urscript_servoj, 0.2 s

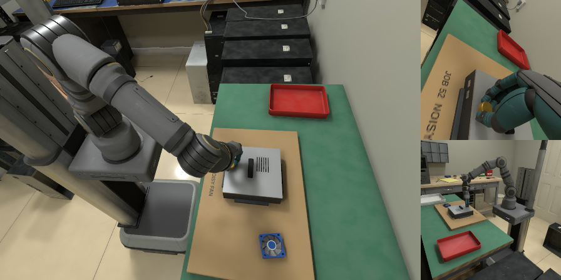R joints 39 19 11 105 39 60 -108, 447 -101 75, 0 -2 -100, 54 84 -1, 11, tips 14 27 104, 20 51 105, 5 51 105. Torso joints 511. Base. Camera 474 -395 574, -15 60 -79, 99 10 -11
servoj([0.6794, 0.3275, 0.1844, 1.8393, 0.6783, 1.0419, -1.8825])
rq_move(219)
set_thumb([0.014, 0.027, 0.104])
set_index([0.020, 0.051, 0.105])
set_middle([0.005, 0.051, 0.105])
set_torso([0.511])
set_base([0.000, 0.000, 0.0000])

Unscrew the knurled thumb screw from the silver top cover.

servoj([0.6518, 0.5479, 0.2407, 1.5211, 0.4472, 1.4126, -2.1769])
rq_move(255)
set_thumb([0.013, 0.050, 0.094])
set_index([0.018, 0.040, 0.101])
set_middle([0.005, 0.039, 0.099])
